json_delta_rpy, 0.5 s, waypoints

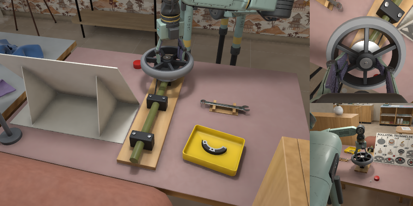R 555 -287 929, 0 0 -100, 20 -98 0, 73. Base. Camera 1403 -389 1459, -75 4 -66, 7 100 -3

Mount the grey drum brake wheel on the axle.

{"arm": {"position": {"x": 0.2, "y": 0.0, "z": -0.2}, "rotation": {"roll": -0.1, "pitch": 0.0, "yaw": 0.0}, "grip": 0.53}, "base": {"forward": -0.1, "left": 0.0, "turn_left": 0.0}}
